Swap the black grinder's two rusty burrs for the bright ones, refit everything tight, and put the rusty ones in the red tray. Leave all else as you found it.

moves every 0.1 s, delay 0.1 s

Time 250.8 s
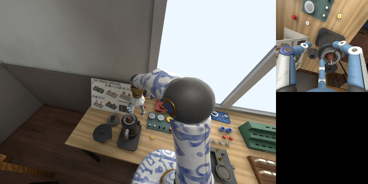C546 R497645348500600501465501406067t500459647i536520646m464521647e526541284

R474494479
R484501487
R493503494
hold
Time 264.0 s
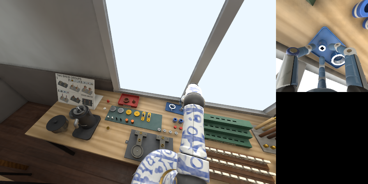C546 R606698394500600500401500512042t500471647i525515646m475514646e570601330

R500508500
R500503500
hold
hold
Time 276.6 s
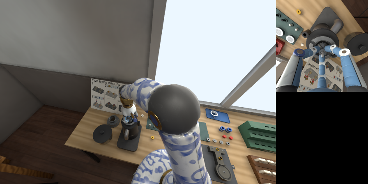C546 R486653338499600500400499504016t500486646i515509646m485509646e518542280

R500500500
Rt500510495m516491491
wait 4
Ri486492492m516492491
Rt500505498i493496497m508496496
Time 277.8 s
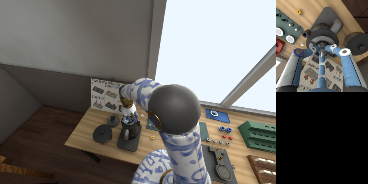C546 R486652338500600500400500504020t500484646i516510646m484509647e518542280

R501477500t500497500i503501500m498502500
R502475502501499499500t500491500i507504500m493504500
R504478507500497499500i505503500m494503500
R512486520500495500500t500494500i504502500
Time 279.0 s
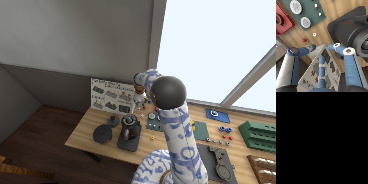C546 R504658368500600499407500464038t500473646i523513646m477513647e522552300

R512552519501482500500e501529531
R509553515501483500500
R506554511501484500500
R504554508501485500500
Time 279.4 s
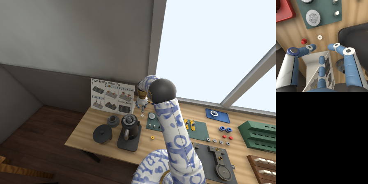C546 R509681376500600499419500442038t500473646i523513646m477513647e522565313

R502551504501487501500
R501541502501491501500
R500528500501495500500
R499514500501497500500
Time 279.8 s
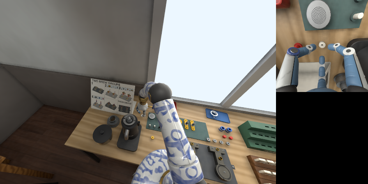C546 R510700378500600500429500429038t500473646i523513646m477513647e523578322

hold
R500500500
hold
R500501500
R500506499
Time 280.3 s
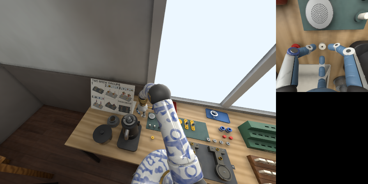C546 R510702378500600500430500428038t500473646i523513646m477513647e523580324

R501512499
R501514499
R500513500
R500508500
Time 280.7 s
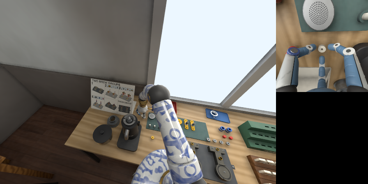C546 R510707378500600500430500428038t500473646i523513646m477513647e523583325

hold
hold
Rt500504500i496498500m504498500
hold
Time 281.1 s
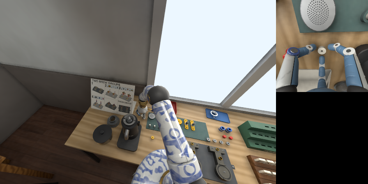C546 R510708378500600500430500428038t500473646i523513646m477513646e523584326

Rt500504500
Rt500504500i496498500m504498500
Rt500504500
Rt500504500i497498500m503498500
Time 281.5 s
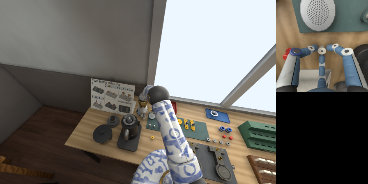C546 R510708378500600500430500428028t500479646i519511646m481511646e523584326

Rt500504500i497498500m504498500
Rt500504500i497498500
Rt500504500i497498500m503498500
Rt500502499i497498499m502498499
Rt500505497i493496496m507496496
Rt500508496i488493494m512493494
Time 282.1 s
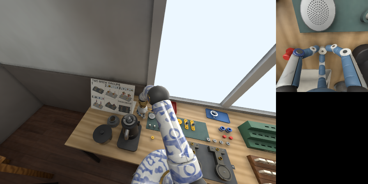C546 R510708378500600500430500428021t500483647i517510647m483510647e523584326

Rt500509496
hold
hold
R500491500e497495497
R500481500e497487493
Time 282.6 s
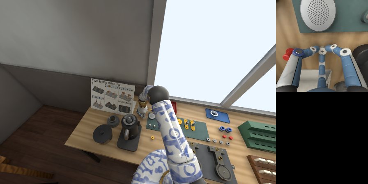C546 R510708378500600500430500428019t500484646i516509646m485509646e523584326

R498467498
R498456495
R496450492
R493448488
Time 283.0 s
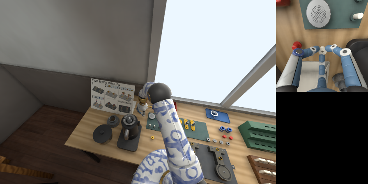C546 R509696377500600501430500428019t500484646i516509646m485509646e523575321

R490449484
R487450480
R485453477
R484455474e497472468
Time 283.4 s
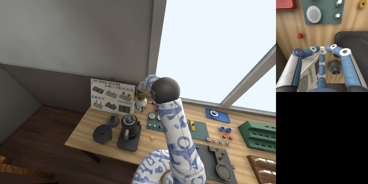C546 R505674370500600501430501428019t500484646i516509646m485509646e524559309

R482458471
R480460468
R478463465
R477466463
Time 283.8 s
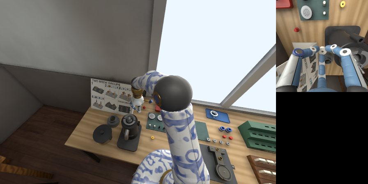C546 R498656358500600501430501428019t500484646i516509646m485509646e523548295

R476471462
R478478464
R482488472
R488497481
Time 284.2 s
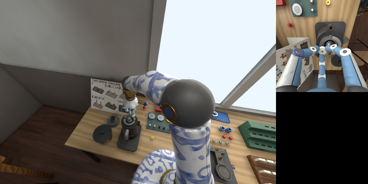C546 R489643343500600501431501428019t500484646i516509646m485509646e525540281

R494501492
hold
hold
hold
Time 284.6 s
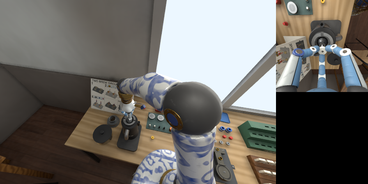C546 R485643338500600500431501428019t500484646i516509646m485509646e525539279

R500501500
R500503500
R500504501
R500505501
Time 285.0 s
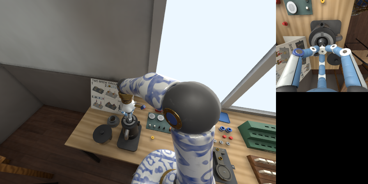C546 R485644338500600500431500428019t500484646i516509646m485509646e525540279

R500505500
R500505499
R500505500
R500505500
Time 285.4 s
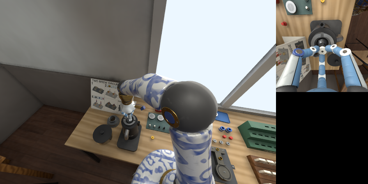C546 R485646338500600500431500428019t500484646i516509646m485509646e524540280

R500505500
R500504500
R500504500
R500505500
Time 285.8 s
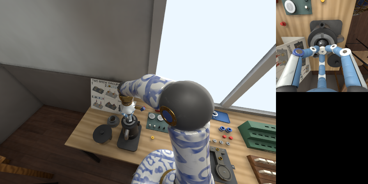C546 R485648338500600500431500428019t500484646i516509646m485509646e523541281

R500505500
R500505500
R500504500
hold
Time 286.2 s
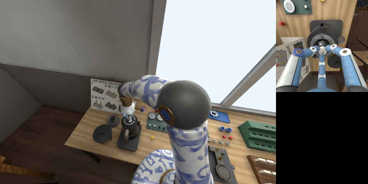C546 R485650338500600500431500428019t500484646i516509646m485509646e523541282

R500500500m511495494
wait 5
R500500500t500504498i494497497m506497497
R500499500t500501500i499500500m501500500
Rt500499500i501500500m499500500
R500497500t500498500i501501500m499501500
R500489500t500498500i502501500m498501500
R501481499t500497500i502501500
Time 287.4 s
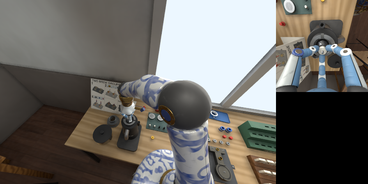C546 R485649338500600500431500428023t500482646i518510646m483510646e523541282

R507480498500501500500t500493500i506503500m494503500
R516484496t500493500i504503500m495503500
R529492493500503500500i503502500
R541501489499504500500t500497500
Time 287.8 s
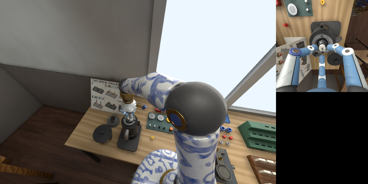C546 R488642337500600500430500429033t500476646i522512646m479512646e527539277

R547511487499505500500
R546519488500505500500i501500500
R542527489500506500500
R538534490500506499500
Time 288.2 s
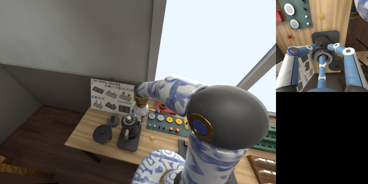C546 R507646333499600500425500434037t500473646i523513646m477513646e534536272

R533540492500506499500
R528543493500506500500
R523546494500506500500
R519548495500506499500
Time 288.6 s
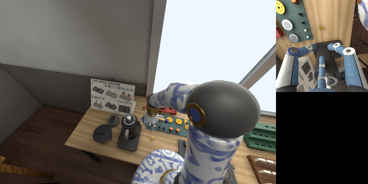C546 R521662329499600500420499441038t500473646i524513646m477513646e535537278

R514549496500506499500
R511550497500506500500
R507550498501505500500
R505546499501504500500
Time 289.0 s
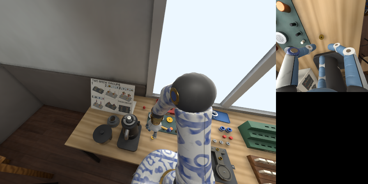C546 R528683327500600499414499448038t500473646i524513646m477513646e533546296

R502536499501503500500
R501525499
R500512499500501500500
hold
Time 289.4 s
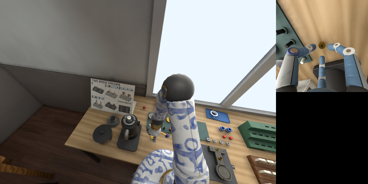C546 R529700327500600500412500452038t500473646i524513646m477513646e532557309

hold
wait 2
R500500501
hold
hold
